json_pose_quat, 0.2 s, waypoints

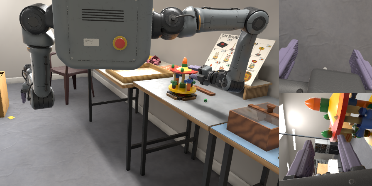R 369 -451 985, 85 53 -1, 16 -27 -95, 43. L 479 454 754, 21 11 -97, 1 -99 -11, 94. Base. Camera -931 -58 1300, 94 -8 -32, -7 -100 4
{"right": {"position": [0.369, -0.451, 0.985], "rotation": [0.554, -0.669, 0.238, -0.435], "gripper": 0.043}, "left": {"position": [0.479, 0.454, 0.754], "rotation": [0.056, -0.993, 0.000, -0.107], "gripper": 0.094}, "base": [0.000, 0.000, 0.000]}

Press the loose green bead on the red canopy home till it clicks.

{"right": {"position": [0.368, -0.452, 0.978], "rotation": [0.613, -0.636, 0.311, -0.350], "gripper": 0.046}}
